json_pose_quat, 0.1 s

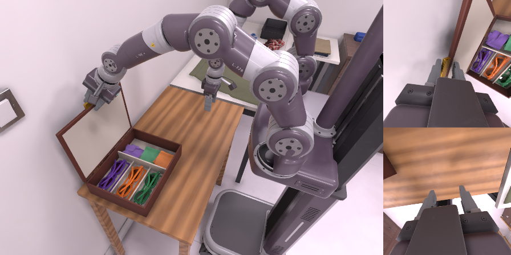R 355 -141 154, 1 0 -100, 0 -100 0, 59. L 661 217 316, 57 3 -82, -82 -4 -57, 30. Base. Camera 160 667 813, 23 -67 -70, -93 -37 5
{"right": {"position": [0.355, -0.141, 0.154], "rotation": [0.001, -1.000, 0.001, -0.003], "gripper": 0.059}, "left": {"position": [0.661, 0.217, 0.316], "rotation": [0.216, -0.690, 0.660, -0.205], "gripper": 0.030}, "base": [0.000, 0.000, 0.000]}

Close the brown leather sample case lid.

{"left": {"position": [0.655, 0.217, 0.315], "rotation": [0.215, -0.690, 0.660, -0.204]}}
